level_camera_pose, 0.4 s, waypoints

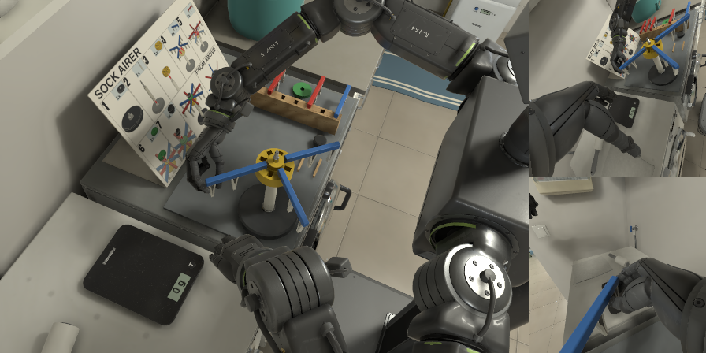R -56 733 457, 30 66 -69, -89 -6 -45, 13, tips 12 28 104, 19 54 105, 6 53 106, -8 36 47, -18 34 44. L 20 595 218, 4 100 -8, 50 -8 -86, 81, tips 13 10 103, 18 -89 104, 3 -90 105, -11 -90 102, -24 -88 86. Base. Camera 939, 6 83 55, 100 -7 0
R486683364530566431411494455013t500500500i500500500m500500500r500500500l500500500 L505649304504600492550492414081t500500500i500500500m500500500r500500500l500500500 B500500500

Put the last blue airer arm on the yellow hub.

R486683364530566431411494455025t500493500i500506500m500506500r500499503l500500503
